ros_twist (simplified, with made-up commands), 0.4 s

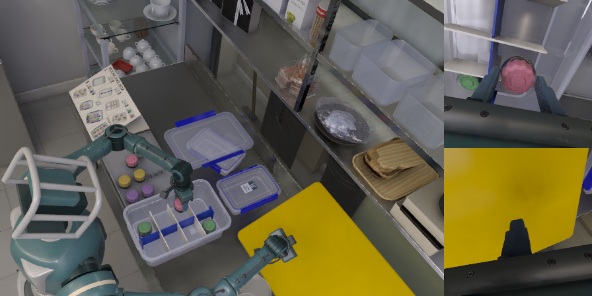R 758 -275 152, 62 17 -76, 0 97 22, 0. L 489 84 115, 1 -1 -100, 0 100 -1, 57. Base. Camera 55 -693 1508, 40 52 -76, 86 -49 11

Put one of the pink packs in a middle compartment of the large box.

right_twist: {linear: {x: 0.000, y: 0.000, z: 0.000}, angular: {x: 0.00, y: 0.00, z: 0.00}}
right_gripper: {position: 0.000}
left_twist: {linear: {x: 0.000, y: -0.002, z: -0.025}, angular: {x: 0.00, y: 0.00, z: 0.00}}
left_gripper: {position: 0.047}
cmd_vel: {linear: {x: 0.000, y: 0.000}, angular: {z: 0.000}}
